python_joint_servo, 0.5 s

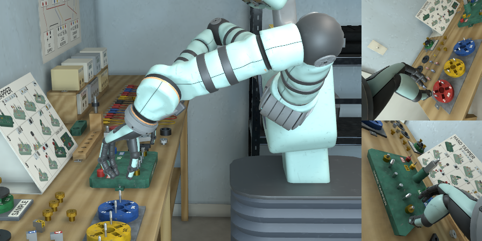R joints 90 86 -104 126 60 -39 69, 451 -242 68, 0 1 -100, 91 42 0, 47, tips 13 10 104, 20 69 106, 5 70 105. L joints 38 129 -47 114 148 -40 -17, 397 451 217, 0 0 -100, -94 34 0, 19, tips 13 -23 105, 20 -55 105, 5 -55 105. Torso joints 254. Base. Camera 198 1555 617, 7 -96 -26, -100 -7 -1
right.servo_j([1.579, 1.496, -1.811, 2.203, 1.048, -0.684, 1.211])
right.gripper.move(0.047)
right.move_thumb(0.013, 0.010, 0.104)
right.move_index(0.020, 0.069, 0.106)
right.move_middle(0.005, 0.070, 0.105)
left.servo_j([0.666, 2.255, -0.815, 1.993, 2.581, -0.693, -0.299])
left.gripper.move(0.019)
left.move_thumb(0.013, -0.023, 0.105)
left.move_index(0.020, -0.055, 0.105)
left.move_middle(0.005, -0.055, 0.105)
torso.move(0.254)
base.move(0.000, 0.000, 0.000)

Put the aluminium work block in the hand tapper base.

right.servo_j([1.640, 1.594, -1.822, 2.221, 1.109, -0.894, 1.517])
right.gripper.move(0.048)
right.move_thumb(0.013, 0.009, 0.104)
left.servo_j([0.666, 2.254, -0.814, 1.992, 2.581, -0.693, -0.298])
left.move_middle(0.005, -0.056, 0.105)
